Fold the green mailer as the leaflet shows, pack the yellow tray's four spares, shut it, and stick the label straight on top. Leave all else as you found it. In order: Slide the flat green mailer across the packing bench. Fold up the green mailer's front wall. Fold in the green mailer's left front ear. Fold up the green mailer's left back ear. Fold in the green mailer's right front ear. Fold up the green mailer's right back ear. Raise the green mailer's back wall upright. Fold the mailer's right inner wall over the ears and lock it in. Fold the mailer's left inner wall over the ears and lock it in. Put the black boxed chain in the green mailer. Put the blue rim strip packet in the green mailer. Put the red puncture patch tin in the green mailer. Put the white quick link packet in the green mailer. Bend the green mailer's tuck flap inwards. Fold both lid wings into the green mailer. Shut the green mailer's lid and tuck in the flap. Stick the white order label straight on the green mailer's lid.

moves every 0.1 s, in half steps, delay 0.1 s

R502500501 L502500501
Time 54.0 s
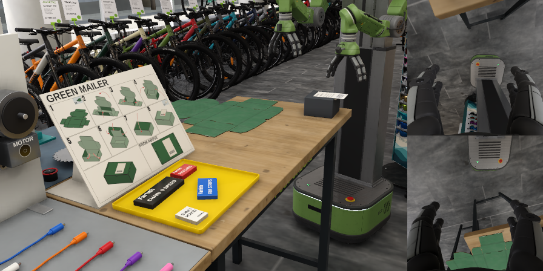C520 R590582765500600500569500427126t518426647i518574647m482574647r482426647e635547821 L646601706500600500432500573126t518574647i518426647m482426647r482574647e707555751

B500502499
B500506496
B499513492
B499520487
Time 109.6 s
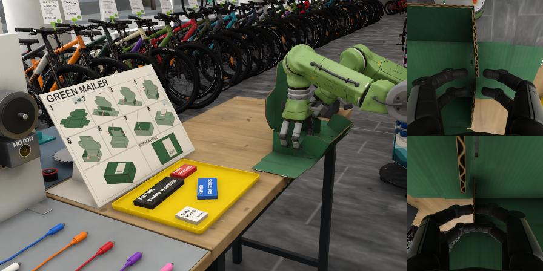C520 R582612600451581531447500415000t518492629i518506630m482505629r482495630e683585561 L562617546500600500444500417023t518520631i518480631m482480631r482520631e619570496

Lt500495500
Li500505500m500505500r500495500
Lt500497500i500505500m500505500r500495500
Lt500497500i500505500m500505500r500495500
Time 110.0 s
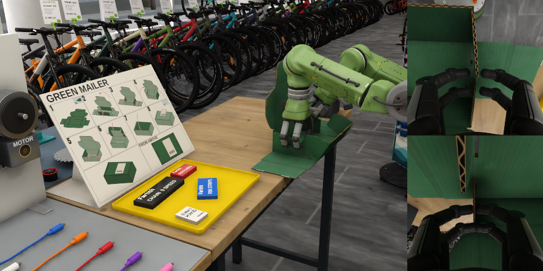C520 R582612600451581531447500415000t518492629i518506630m482505629r482495630e683585561 L562617546500600500444500417014t518515631i518485631m482485631r482515631e619570496

Lt500497500i500505500m500505500r500495500
Lt500496500i500505500m500505500r500495500
Lt500496500i500505500m500505500r500495500
Lt500496500i500505500m500505500r500495500
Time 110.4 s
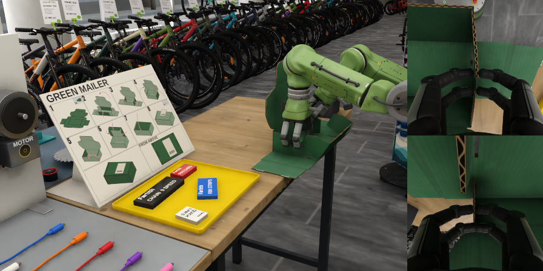C520 R582612600451581531447500415000t518492629i518506630m482505629r482495630e683585561 L562617546500600500444500417005t518512631i518491631m482491631r482509631e619570496

Lt500496500m500500499r500500499
Lt500499498i500503497m500504497r500496497
Lt500496496i500508494m500509494r500491494
Lt500494495i500511492m500513492r500487492
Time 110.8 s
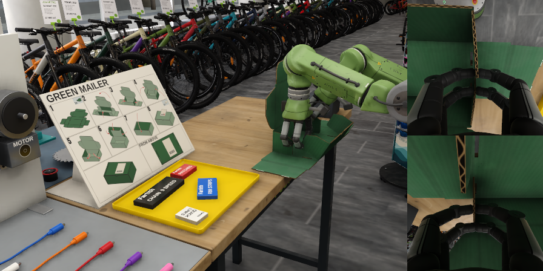C520 R582612600451581531447500415000t518492629i518506630m482505629r482495629e683585561 L563617546500600500444500417000t518509631i518493631m482492631r482508631e619570496

Lm500512493r500488493
L499502501
R496516499499498499500 L497506506501500501500
R493514501499496499500 L496512510504498504500i500510494
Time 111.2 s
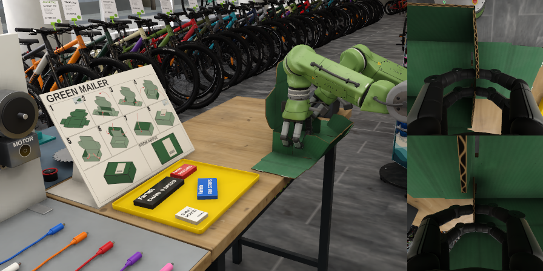C520 R582612600450581531447500415000t518492629i518506630m482505629r482495629e683585561 L562617546500600500444500417000t518509630i518494630m482492630r482507630e619570496

R490510501500496497500 L492520509504496507500
R489508503500496497500 L490528507504496507500
R487504504499494499500 L489534506506496508500
R487502504 L492536503504496507500
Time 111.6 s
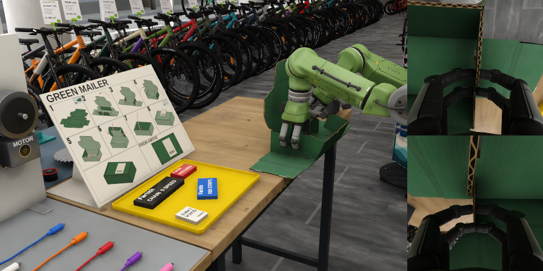C520 R580612600450582529450500414000t518492629i518506631m482505629r482495630e682585562 L561619548494600504446500416000t518508629i518494630m482493630r482507630e620572495

R489500503500496500500 L496532501503496506500
R493498501 L499530501504498504500
L501528499503498503500
L503526497501500501500
